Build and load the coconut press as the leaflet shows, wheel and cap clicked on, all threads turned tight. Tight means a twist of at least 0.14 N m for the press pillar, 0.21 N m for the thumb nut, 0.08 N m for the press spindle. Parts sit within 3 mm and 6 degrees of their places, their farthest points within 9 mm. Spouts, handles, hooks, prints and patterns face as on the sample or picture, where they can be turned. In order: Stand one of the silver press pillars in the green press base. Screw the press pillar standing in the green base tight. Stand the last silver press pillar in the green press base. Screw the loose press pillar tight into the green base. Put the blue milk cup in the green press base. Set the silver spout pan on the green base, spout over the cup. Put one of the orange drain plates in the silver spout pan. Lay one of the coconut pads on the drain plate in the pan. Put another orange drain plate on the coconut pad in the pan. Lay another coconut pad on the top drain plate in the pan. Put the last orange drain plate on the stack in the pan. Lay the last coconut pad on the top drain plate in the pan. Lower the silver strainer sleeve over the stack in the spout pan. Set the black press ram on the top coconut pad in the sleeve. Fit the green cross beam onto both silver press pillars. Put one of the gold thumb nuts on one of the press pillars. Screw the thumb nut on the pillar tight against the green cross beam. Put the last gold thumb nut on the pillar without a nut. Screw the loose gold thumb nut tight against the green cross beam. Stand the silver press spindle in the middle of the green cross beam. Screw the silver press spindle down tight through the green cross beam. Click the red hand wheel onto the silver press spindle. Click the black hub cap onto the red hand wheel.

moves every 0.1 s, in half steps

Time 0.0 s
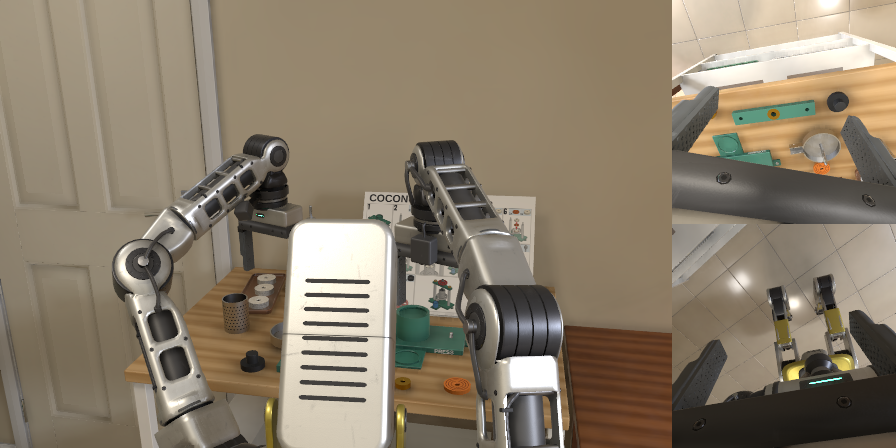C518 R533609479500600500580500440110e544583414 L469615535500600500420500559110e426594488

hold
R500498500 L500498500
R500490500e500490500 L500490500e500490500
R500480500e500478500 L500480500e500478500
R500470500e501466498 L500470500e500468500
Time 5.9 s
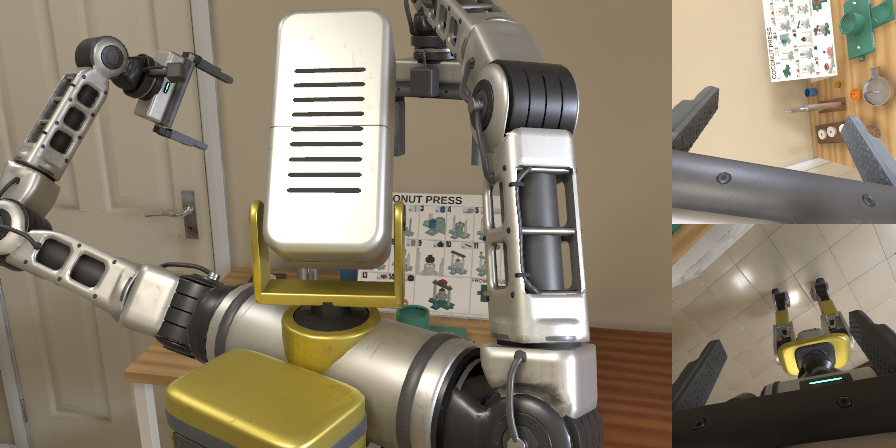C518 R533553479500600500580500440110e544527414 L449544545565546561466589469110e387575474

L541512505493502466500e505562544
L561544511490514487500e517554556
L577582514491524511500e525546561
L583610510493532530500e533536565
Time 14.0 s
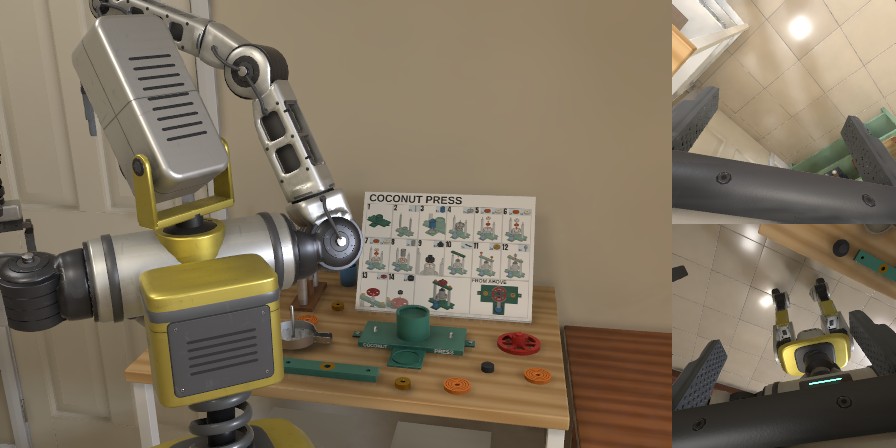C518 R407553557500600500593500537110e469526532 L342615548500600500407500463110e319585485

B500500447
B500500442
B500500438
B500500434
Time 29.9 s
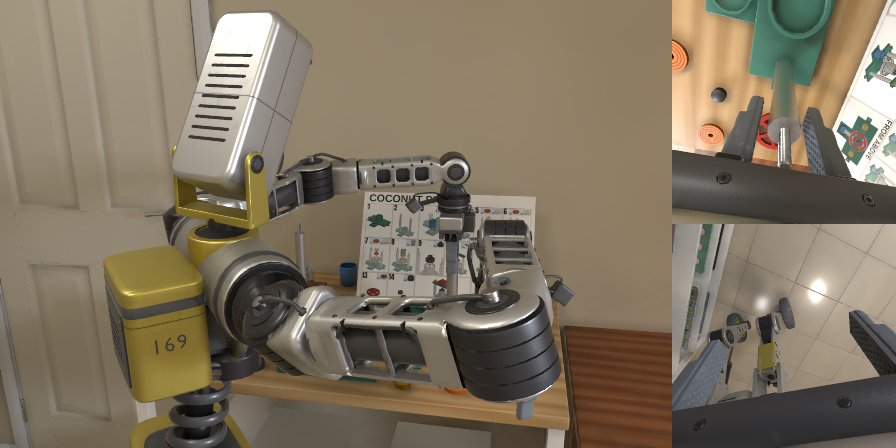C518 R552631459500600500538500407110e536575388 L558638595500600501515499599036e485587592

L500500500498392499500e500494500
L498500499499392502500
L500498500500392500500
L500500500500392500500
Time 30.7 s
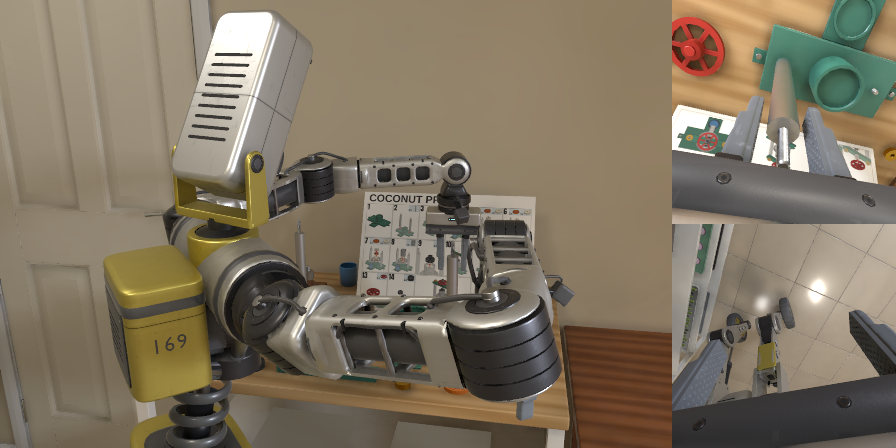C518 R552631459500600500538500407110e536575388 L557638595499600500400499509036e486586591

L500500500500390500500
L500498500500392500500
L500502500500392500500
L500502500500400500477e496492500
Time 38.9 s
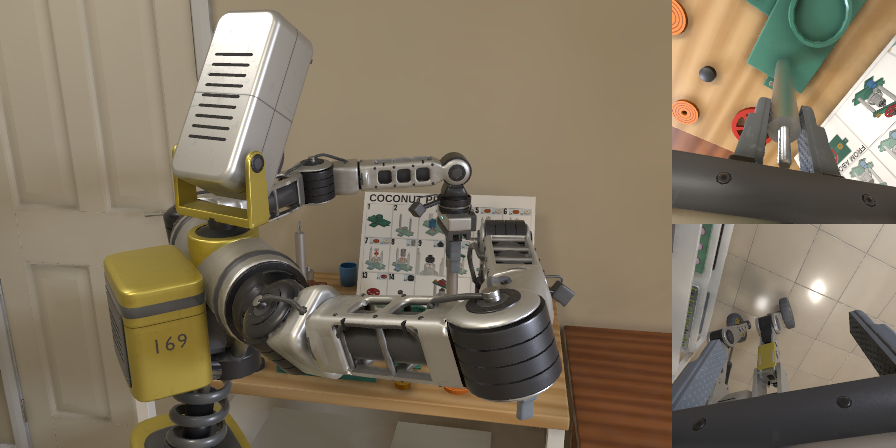C518 R552632459500600500538500407110e536575388 L558639595499600500504500600024e486586591

L498498499500610500500
L498498499500610500500
L498498499500612500500e499498502
L497498501500612500500
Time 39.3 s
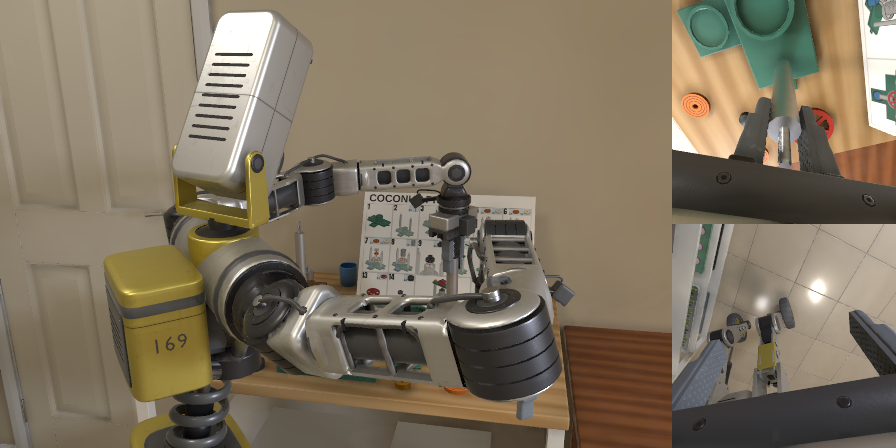C518 R552631459500600500538500407110e536575388 L558639595500600501577500564024e486587592

L497498501500610500500
L500498500500610500500e496496500
L500498500500612500500
L500498500500612500500
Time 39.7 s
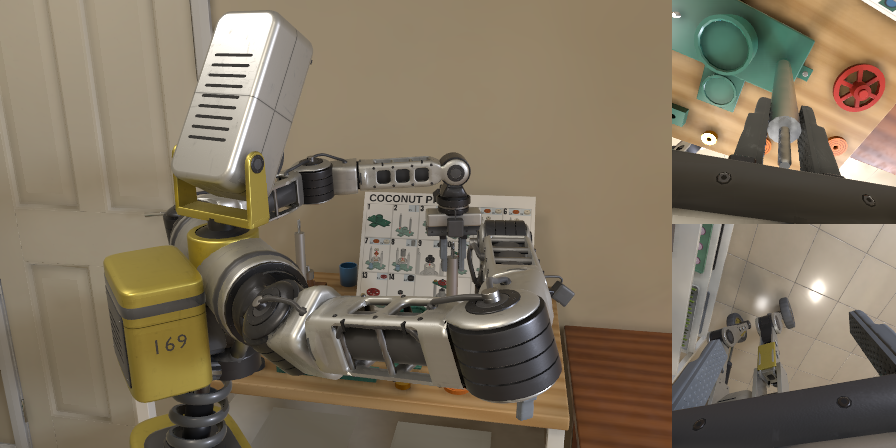C518 R552632459500600500538500407110e536575388 L558639595500600500599500486024e485587592

L500498500500610500500
L500498500500610500500
L500498500500612500500e503496499
L500498500500612500500
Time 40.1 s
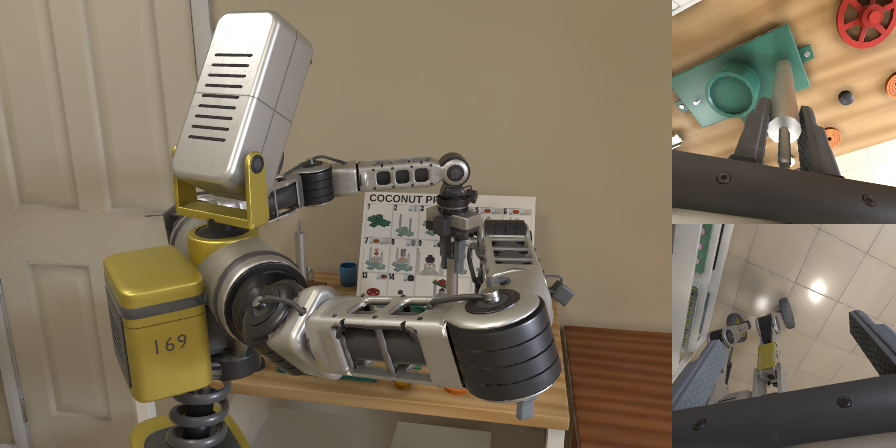C518 R552631459500600500538500407110e536575388 L558639595500600500556500417024e485588592

L500498500500586500500
L500498500500542500500
hold
hold
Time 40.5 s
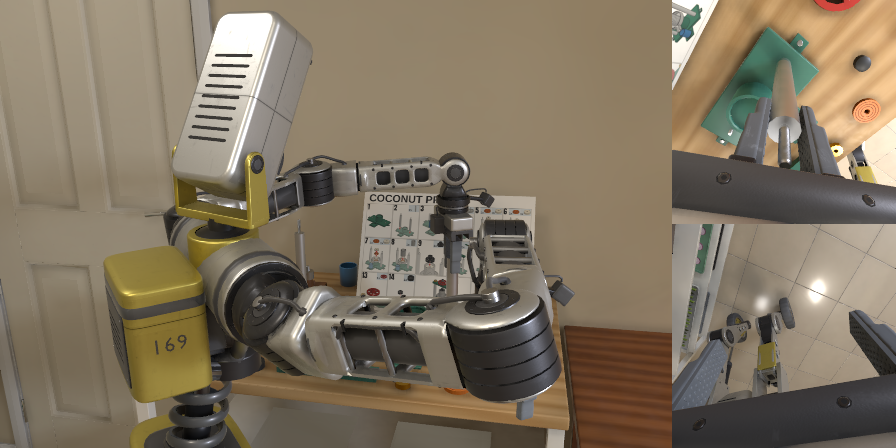C518 R552631459500600500538500407110e536575388 L558639595500600500520500402024e485588592

hold
hold
L500496500
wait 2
L500496500500498500510
L500498500500490500500
L500498500500452500500
L500502500500412500500
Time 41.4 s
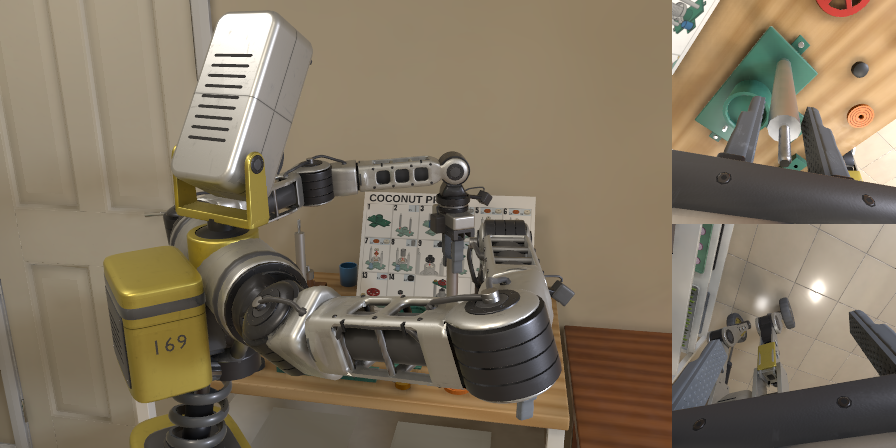C518 R552631459500600500538500407110e536575388 L558638595501600500535500406034e485588592

L500502500500394500500e500494500
L500500500500390500500
L500500500500390500500
L498502499500390500500
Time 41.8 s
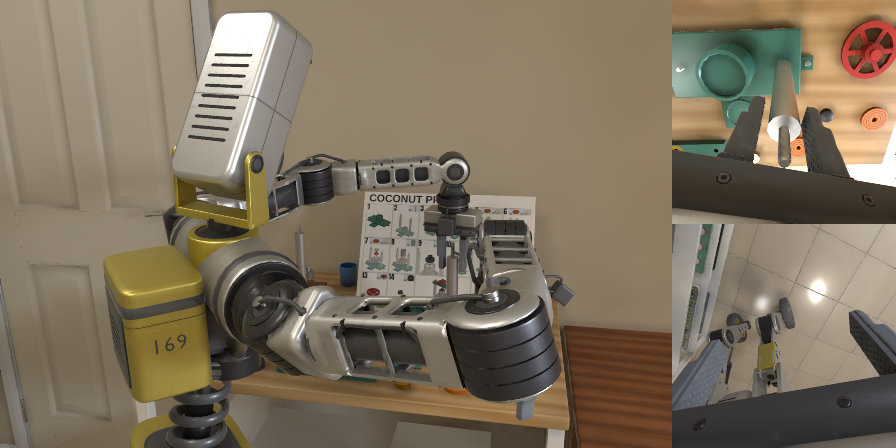C518 R552631459500600500538500407110e536575388 L558638595501600500592500461034e485587592

L498500499500390500500e497496501
L500500500500390500500
L500500500498388499500
L500502500498388499500e503494499
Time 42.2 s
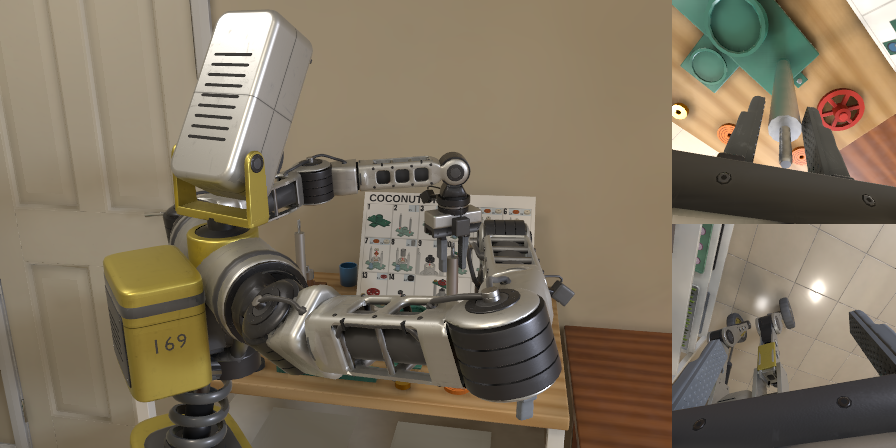C518 R552631459500600500538500407110e536575388 L558639594500600500591499542034e485587592

L500500500500390500500
L500498500500390500500
L500500500498390499500
L500500500500390500500
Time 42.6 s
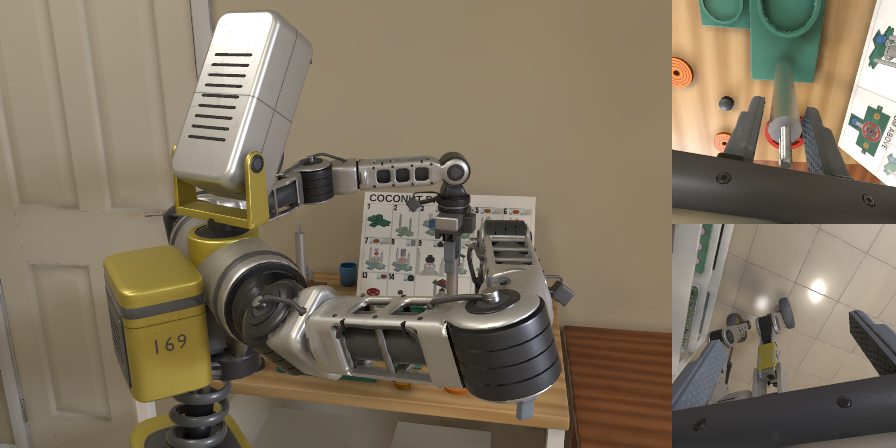C518 R552631459500600500538500407110e536575388 L558639595500600500530500595034e485587592

L500500500500390500500e501494498
L501500498500390500500
L500500500498390499500
L500500500498390499500
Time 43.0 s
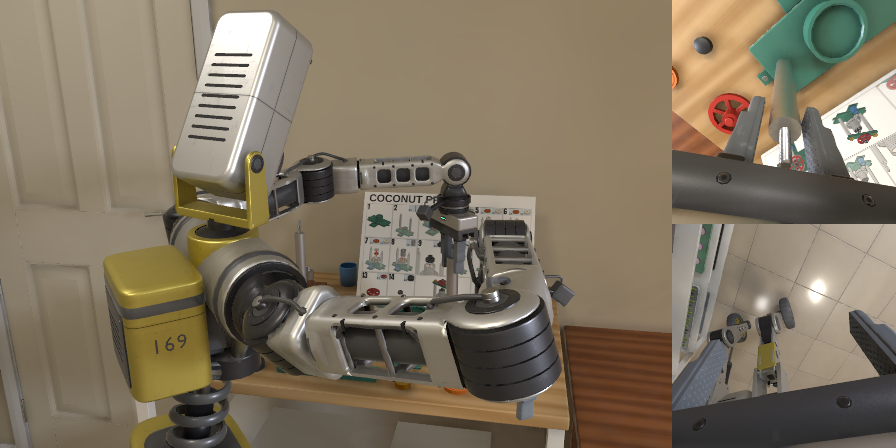C518 R552631459500600500538500407110e536575388 L558639594500600500450500586034e486586592

L500500500500388500500e501494498
L500500500500388500500
L500498500500390500500
L500500500500390500500e498494499
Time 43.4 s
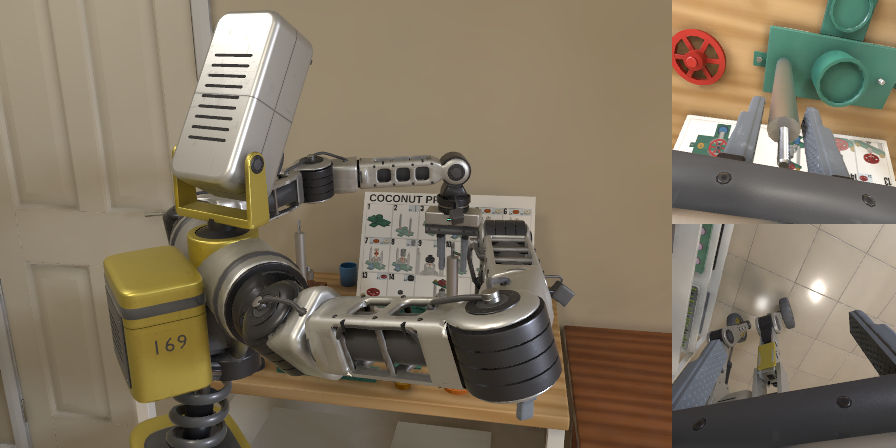C518 R552631459500600500538500407110e536575388 L558638595500600500402500521034e486586591

L500502500500390500500
L500500500498390499500
L500500500498390499500
L500500500500396500479e500496500
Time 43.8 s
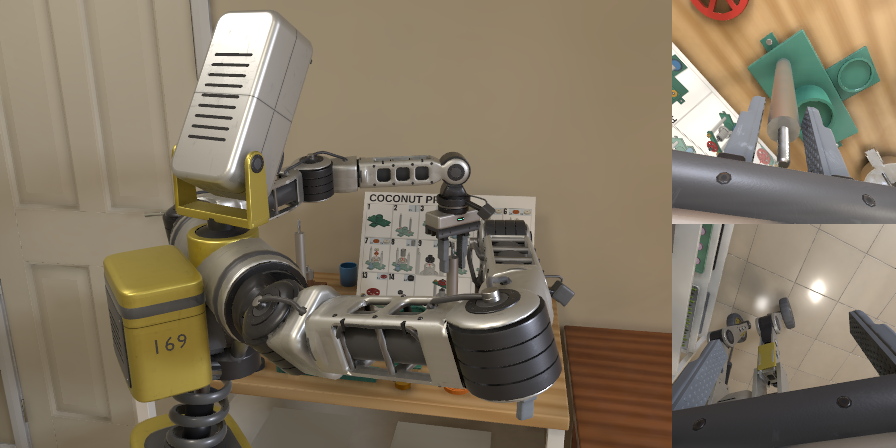C518 R552631459500600500538500407110e536575388 L558639595500600499419500442034e486585592

L500500500500434500500
L500500500500484500500
L498500499500542500500
L498500499500588500500
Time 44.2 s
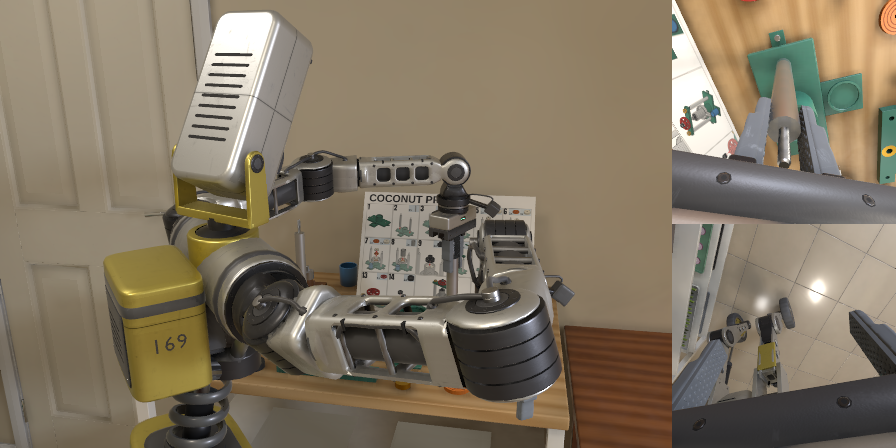C518 R552631459500600500538500407110e536575388 L558639595500600499429500430024e485585592

L500500500500608500500e501496498
L500500500500610500500
L500500500500610500500
L500500500500612500500
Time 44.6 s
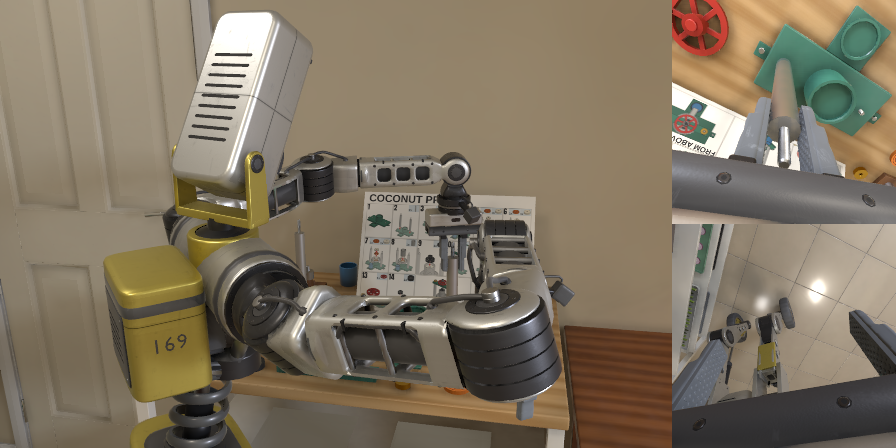C518 R552631459500600500538500407110e536575388 L558639595500600499400500504024e486585591

L498498499500612500500
L500498500500610500500e498498499
L500498500500610500500
L500498500500612500500
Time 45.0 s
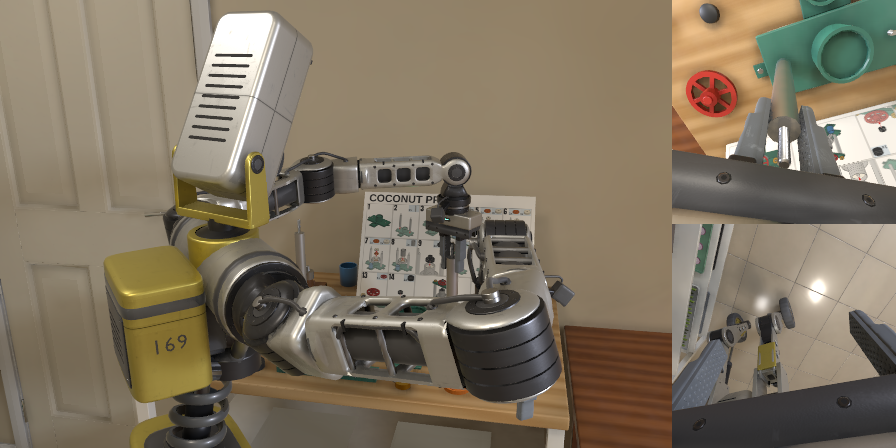C518 R552632459500600500538500407110e536575388 L558639595499600500436500577024e486586591

L500498500500612500500
L500498500501612498500e494498504
L500498500501612498500
L500498500500610500500
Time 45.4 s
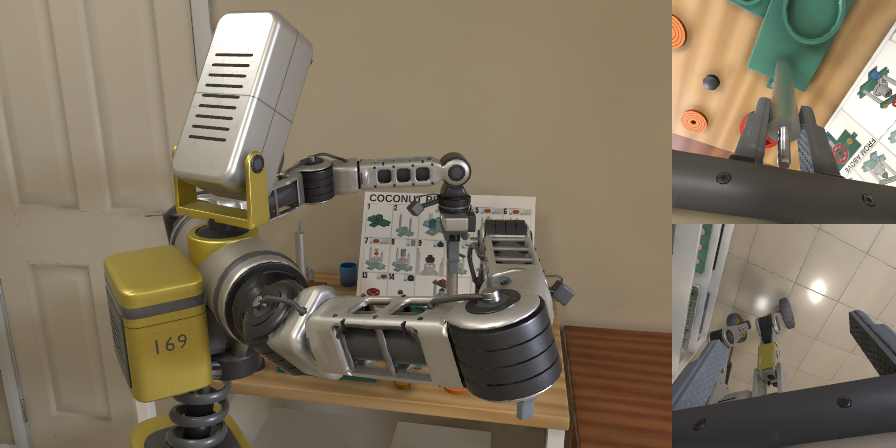C518 R552631459500600500538500407110e536575388 L558639595499600500515500599024e486586592

L500498500500610500500
L500498500500612500500e497498501
L500498500500612500500
L500498500500610500500
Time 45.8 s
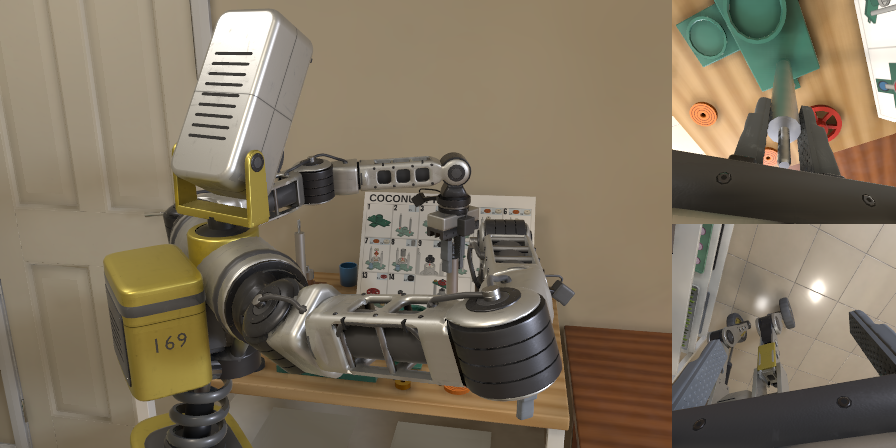C518 R552631459500600500538500407110e536575388 L558639595500600500583500555024e486587592

L498498499500610500500
L498498499500612500500e495494502
L500498500500612500500
L500498500500610500500
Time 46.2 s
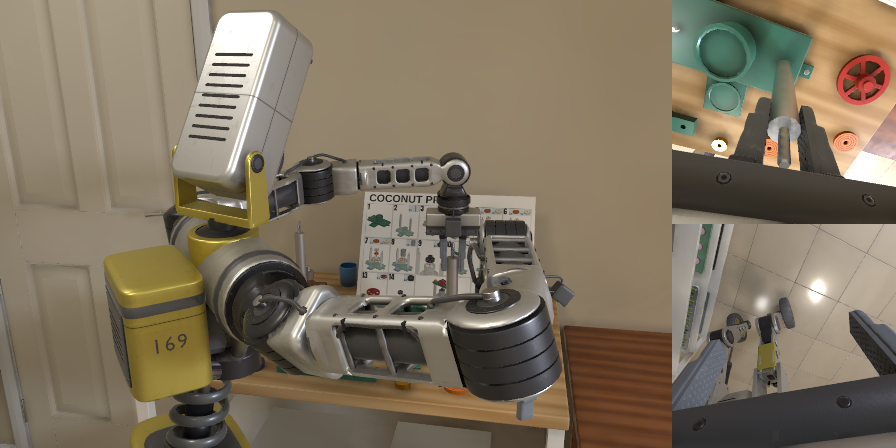C518 R552632459500600500538500407110e536575388 L558639595500600500597500475024e486587592

L500498500500610500500
L498498499500612500500
L498498499500612500500e502496501
L500498500500604500500
